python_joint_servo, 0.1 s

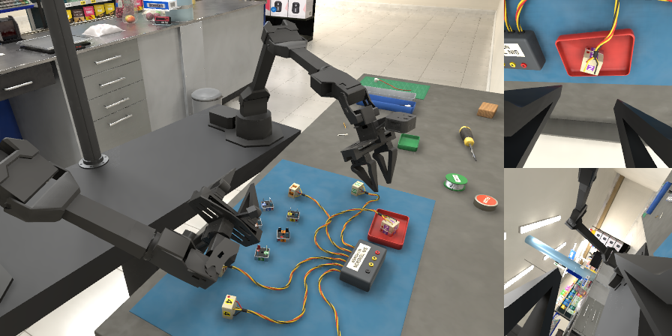R joints 33 47 74 108 91 106, 412 -8 167, -39 88 27, 52 45 -73, 50. L joints 26 29 70 -11 51 20, 612 237 120, 52 -9 -85, 17 99 0, 48. Camera 824 -478 575, -54 66 -52, 78 63 0
right.servo_j([0.579, 0.823, 1.298, 1.890, 1.582, 1.854])
right.gripper.move(0.050)
left.servo_j([0.450, 0.511, 1.217, -0.192, 0.886, 0.356])
left.gripper.move(0.048)

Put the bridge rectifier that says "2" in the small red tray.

finish()
